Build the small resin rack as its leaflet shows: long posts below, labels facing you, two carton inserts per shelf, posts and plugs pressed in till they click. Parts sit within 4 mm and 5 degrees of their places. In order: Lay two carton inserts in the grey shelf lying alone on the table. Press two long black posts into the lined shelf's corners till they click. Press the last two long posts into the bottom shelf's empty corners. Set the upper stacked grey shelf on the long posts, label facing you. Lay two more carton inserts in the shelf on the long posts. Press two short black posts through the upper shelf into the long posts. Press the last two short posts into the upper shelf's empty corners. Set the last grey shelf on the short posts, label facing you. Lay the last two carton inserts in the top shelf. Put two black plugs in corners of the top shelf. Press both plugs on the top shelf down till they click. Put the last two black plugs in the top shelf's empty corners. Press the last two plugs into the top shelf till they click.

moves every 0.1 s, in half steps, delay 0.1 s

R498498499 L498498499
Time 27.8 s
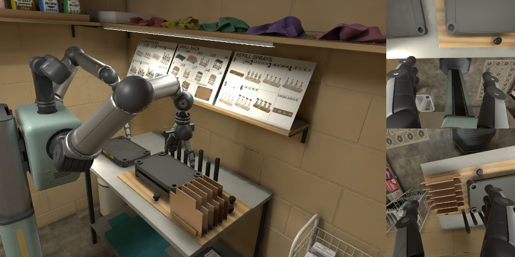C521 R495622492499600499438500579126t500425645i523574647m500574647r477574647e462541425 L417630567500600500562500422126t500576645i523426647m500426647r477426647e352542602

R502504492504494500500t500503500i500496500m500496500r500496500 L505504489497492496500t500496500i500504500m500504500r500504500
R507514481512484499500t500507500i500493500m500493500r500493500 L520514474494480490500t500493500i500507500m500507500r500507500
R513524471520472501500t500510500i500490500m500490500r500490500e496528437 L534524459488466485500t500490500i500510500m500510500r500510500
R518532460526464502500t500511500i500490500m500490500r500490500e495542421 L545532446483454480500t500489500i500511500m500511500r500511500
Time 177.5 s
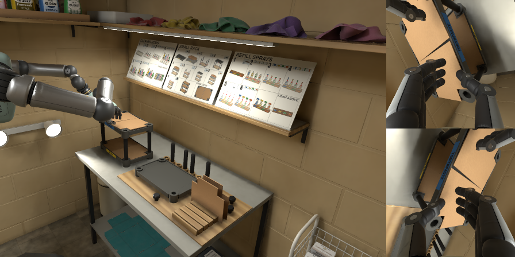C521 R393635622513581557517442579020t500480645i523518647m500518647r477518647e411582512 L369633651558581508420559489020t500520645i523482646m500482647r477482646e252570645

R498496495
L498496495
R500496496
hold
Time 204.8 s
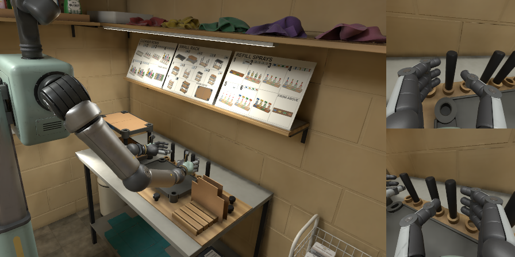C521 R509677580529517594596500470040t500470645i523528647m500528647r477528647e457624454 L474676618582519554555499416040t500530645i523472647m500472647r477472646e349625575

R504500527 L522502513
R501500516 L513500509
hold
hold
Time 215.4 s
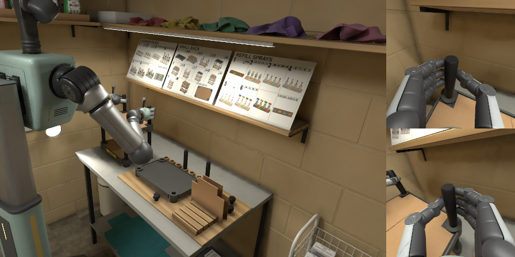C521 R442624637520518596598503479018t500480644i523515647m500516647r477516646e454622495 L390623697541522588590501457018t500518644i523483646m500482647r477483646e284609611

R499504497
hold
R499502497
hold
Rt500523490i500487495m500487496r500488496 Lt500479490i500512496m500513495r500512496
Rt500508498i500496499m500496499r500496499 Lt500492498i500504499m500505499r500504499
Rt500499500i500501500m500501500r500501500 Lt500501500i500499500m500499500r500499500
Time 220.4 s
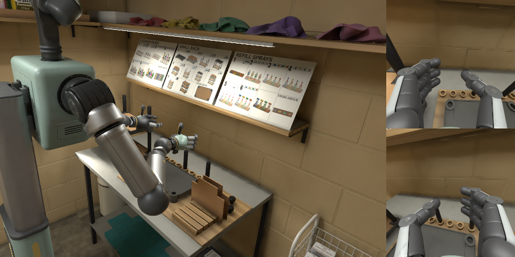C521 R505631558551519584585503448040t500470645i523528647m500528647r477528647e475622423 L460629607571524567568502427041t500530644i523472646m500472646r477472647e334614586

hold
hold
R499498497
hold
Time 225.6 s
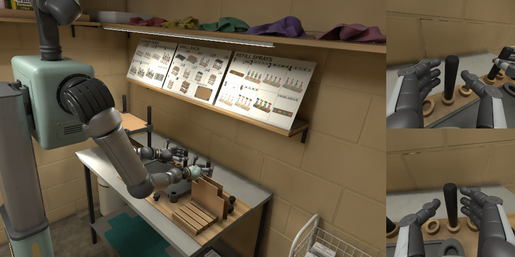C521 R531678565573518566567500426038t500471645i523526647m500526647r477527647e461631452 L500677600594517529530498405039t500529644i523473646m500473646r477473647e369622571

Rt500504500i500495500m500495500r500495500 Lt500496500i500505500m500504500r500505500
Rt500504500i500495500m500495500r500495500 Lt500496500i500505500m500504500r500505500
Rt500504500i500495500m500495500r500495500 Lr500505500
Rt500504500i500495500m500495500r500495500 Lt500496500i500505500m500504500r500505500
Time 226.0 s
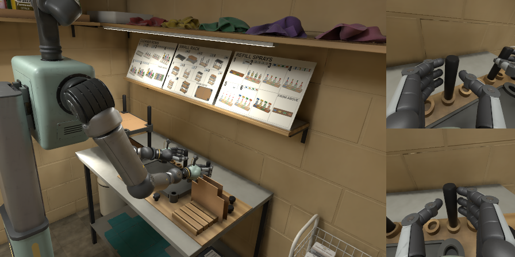C521 R531678565573518566567500426027t500475644i523520647m500520647r477521647e461631452 L500677600594517529530498405030t500525644i523479646m500477646r477479647e369622571

Rt500504500i500495500m500495500r500495500 Li500504500m500504500r500505500
Rt500504500i500495500m500495500r500495500 Lt500496500i500504500r500505500
Rt500499500i500495500m500499500r500495500 Lt500496501i500505500m500504501r500501500
Rt500505499i500497499m500497499r500498499 Lt500501501i500505500m500504501
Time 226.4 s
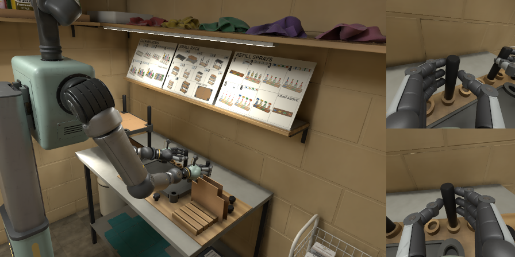C521 R531678565573518566567500426021t500477645i523516647m500516647r477517647e461631452 L500677600594517529530498405023t500522645i523483647m500481646r477483647e369622571

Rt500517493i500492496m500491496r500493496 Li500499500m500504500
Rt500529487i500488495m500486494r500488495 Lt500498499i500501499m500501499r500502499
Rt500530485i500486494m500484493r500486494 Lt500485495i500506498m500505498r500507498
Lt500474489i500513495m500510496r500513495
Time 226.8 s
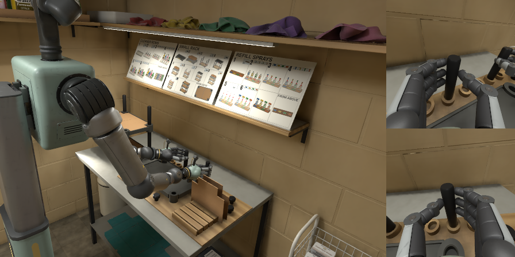C521 R531678565573518566567500426018t500479644i523515646m500515646r477515646e461631452 L500677600594517529530498405022t500523645i523484647m500483647r477483647e369622571

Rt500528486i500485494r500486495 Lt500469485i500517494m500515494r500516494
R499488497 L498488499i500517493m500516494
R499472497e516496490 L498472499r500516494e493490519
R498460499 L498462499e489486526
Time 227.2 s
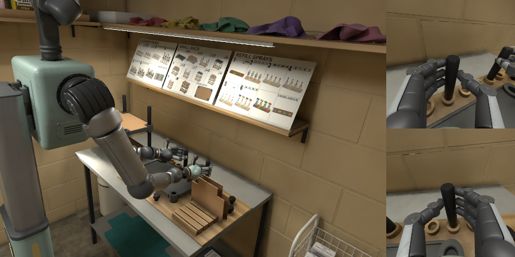C521 R531676565573518566567500426018t500480644i523515646m500515646r477515646e461631452 L500675600594517529530498405019t500520644i523484647m500484646r477484646e369622572

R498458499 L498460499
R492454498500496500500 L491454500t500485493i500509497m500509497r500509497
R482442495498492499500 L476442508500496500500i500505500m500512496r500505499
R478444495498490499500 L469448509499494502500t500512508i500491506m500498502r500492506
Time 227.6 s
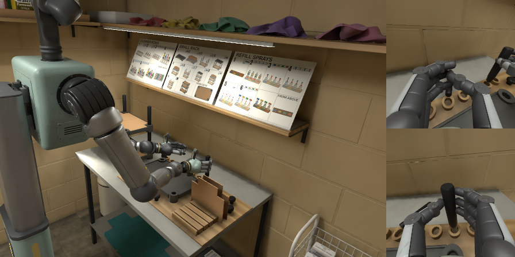C521 R530667565571518568569500427018t500480644i523515646m500515646r477515646e464630447 L499666601594517530530499405000t500501637i523501640m500490645r477500641e365619577

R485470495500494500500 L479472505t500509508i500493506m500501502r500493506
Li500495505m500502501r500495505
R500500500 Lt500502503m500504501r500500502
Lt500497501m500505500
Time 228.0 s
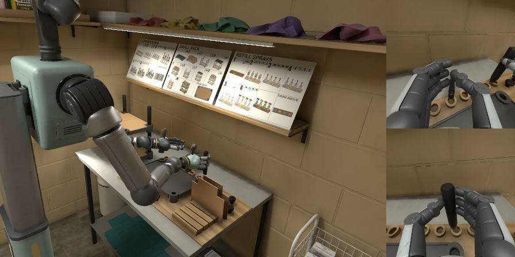C521 R527662564569519570571500430018t500480644i523515646m500515646r477515646e467630441 L495661602593518532532498405001t500509644i523495646m500490646r477495646e359618581

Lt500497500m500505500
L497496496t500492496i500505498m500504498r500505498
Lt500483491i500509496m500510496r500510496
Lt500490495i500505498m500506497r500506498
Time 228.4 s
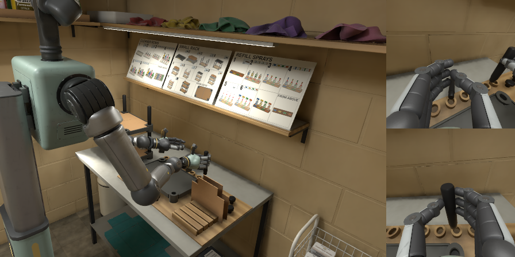C521 R527662565569518570571500430018t500480644i523515646m500515646r477515646e467630441 L496661602593518532532498405000t500506644i523498646m500492647r477497646e359618581

L498498499t500497499i500499500m500504498r500499500
R498496499 L482490500509504505500t500503500i500493502m500501499r500493502
R498492499 L459476502519510512500t500515502i500482503m500490500r500482503
R498488499 L433462504531518518500t500522501i500478502m500484500r500475502
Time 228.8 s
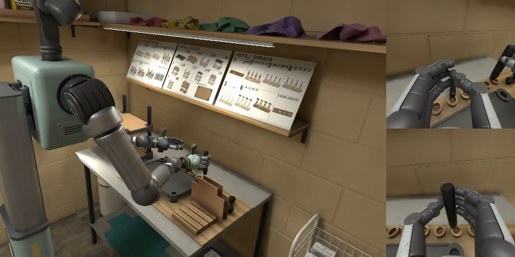C521 R527661565569519570571500430018t500480644i523515646m500515646r477515646e466630441 L493660602593519530530504405000t500506644i523498645m500491647r477498646e357617582

R496488498 L415452504540524523500t500525501i500475501m500482500
R496488498 L409450503545524527500i500482500m500485500r500482500
R499486497 L406448504546526528500e417412554
R501486498 L407446502546526528500t500505500m500496500e419408544
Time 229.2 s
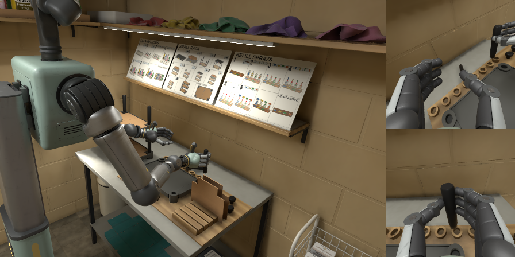C521 R527659565569518570571500430018t500480644i523515646m500515646r477515646e467630441 L475649603593528522511537408039t500529645i523473647m500472647r477474647e340604594

R501488498 L409446503545526527500e421408532
R499488497 L411448502545526527500
R499486497 L409446503546526528500
R499486497 L408448501545526527500
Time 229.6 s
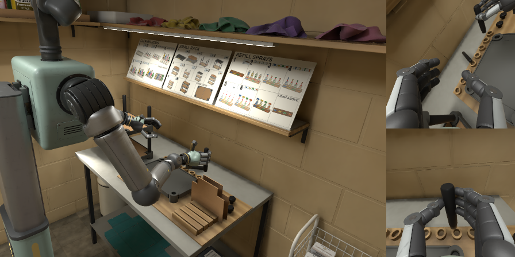C521 R527657565569519570571500430018t500480644i523515646m500515646r477515646e467629440 L455638604590540517485566426044t500532645i523470647m500470647r477470647e322584601

R499488497 L410446501545528527500
R499488497 L410446501545528527500
R501488498 L411446502545526527500
R502488496 L409444503546528525500
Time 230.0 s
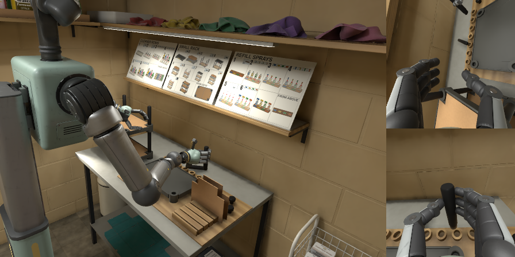C521 R527654565569519570571500430018t500480644i523515646m500515646r477515646e468629440 L435627604584552516458580458044t500532645i523470647m500470647r477470647e305566599

R500486496 L412448501542530523500
R499486497 L410446501542534523500
R499488497 L410446501538538522500
R501488498 L409444503536542522500
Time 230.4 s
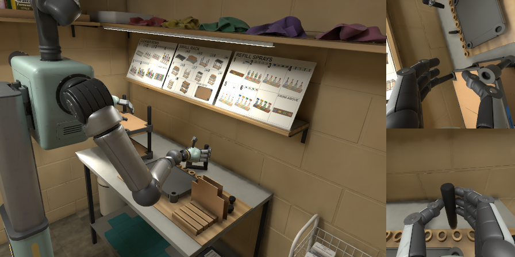C521 R527652565569519570571500430018t500480644i523515646m500515646r477515646e468629439 L415616605578561515439579497044t500532645i523470647m500470647r477470647e289550589

R502488496 L411446504532544521500
R502486496 L411446504532544521500e452456431
R499486497 L411446504533546519500
R499488497 L411446502533546519500
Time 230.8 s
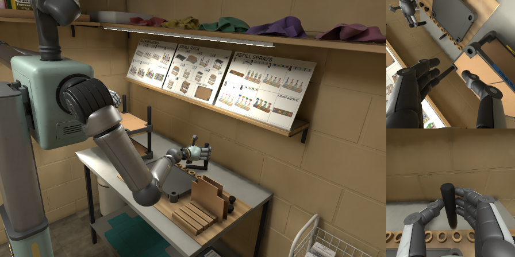C521 R527649565569519570571500430018t500480644i523515646m500515646r477515646e469629439 L395605606571569508433565537044t500532645i523470647m500470647r477470647e277537574

R501488498 L409446503532546521500
R502488496 L410444501532546521500
R500488496 L410444501530546520500
R499488497 L410446501530546520500
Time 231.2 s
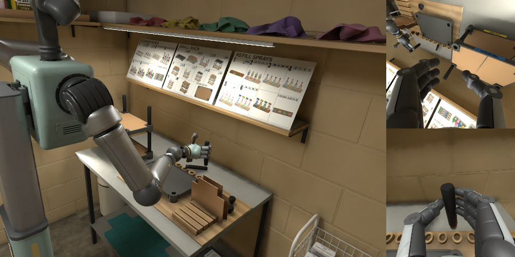C521 R527647565569519570571500430018t500480644i523515646m500515646r477515646e469628439 L375594607562578503444542572044t500532645i523470647m500470647r477470647e271528559

R499486497e509496500 L411446502532546521500
R499486497 L411446502532546521500
R501488498 L411446502532546521500e508452448
R501488498 L421452501527540518500e500478464
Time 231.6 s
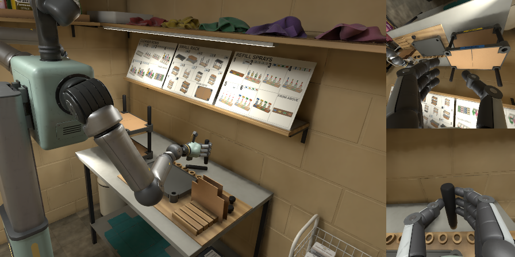C521 R527645565569519570571500430018t500480644i523515646m500515646r477515646e471628438 L355583608551586504468514594044t500532645i523470647m500470647r477470647e270517546

R501490498 L435460501522534513500e494504481
R499494497 L462476501513520509500e495508493
L487490500e499504502
R501498498 L498496499501502503500
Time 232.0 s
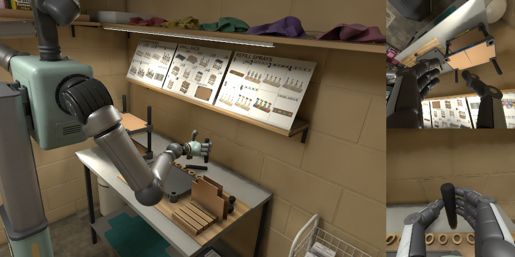C521 R527643565569518570571500430018t500480644i523515646m500515646r477515646e471628438 L344577609544589507488499599044t500532645i523470647m500470647r477470647e270516539

hold
hold
hold
L498498495
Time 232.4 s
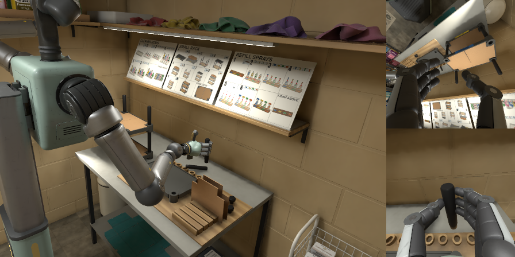C521 R527643565569519570571500430018t500480644i523515646m500515646r477515646e471628438 L344577609543590506488499599044t500532645i523470647m500470647r477470647e270516540

R498498495 L498498495
hold
hold
Ri500484493m500484494r500485494
L500498496 B501498496
